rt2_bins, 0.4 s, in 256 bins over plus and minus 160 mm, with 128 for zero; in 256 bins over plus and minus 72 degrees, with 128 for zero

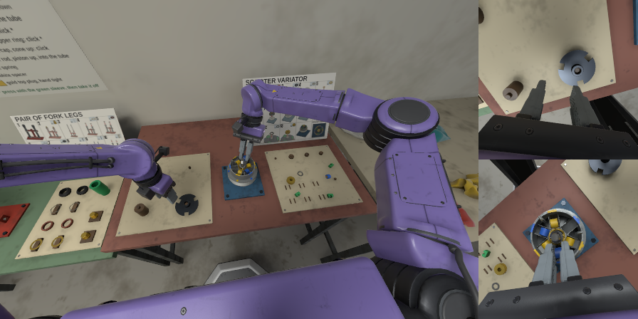R 493 -88 135, -33 19 -93, 49 87 0, 13. L 390 190 101, 2 -1 -100, -51 -86 0, 42. Base. Head -9 53. Camera 124 -11 605, 60 -9 -80, -15 -99 0

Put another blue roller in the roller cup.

0 127 129 121 128 128 128 255 128 128 128 128 128 128 142 128 128 128 128 128
